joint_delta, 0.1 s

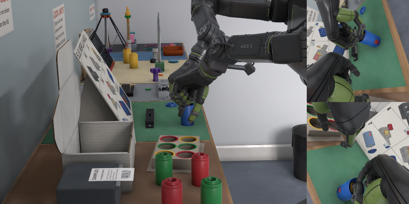R joints 96 16 -105 110 -127 60 -105, 434 67 55, 1 2 -100, 84 54 2, 0, tips 18 40 104, 19 54 106, 6 43 74, -10 40 66, -21 39 59. L joints 98 67 -107 127 67 -42 -2, 438 193 70, 32 15 -93, -42 91 0, 26, tips 15 -18 124, 16 -75 126, 6 -43 74, -10 -41 66, -21 -39 59. Torso joints 274. Base. Camera 504 1505 486, 2 -96 -28, -100 -1 -2

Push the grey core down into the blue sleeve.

R477496482493480494506501t500496504i499503504m500500500r500500500l500500500 L500500500498503501497499t500500500i500499500m500500500l500500500 B500500500
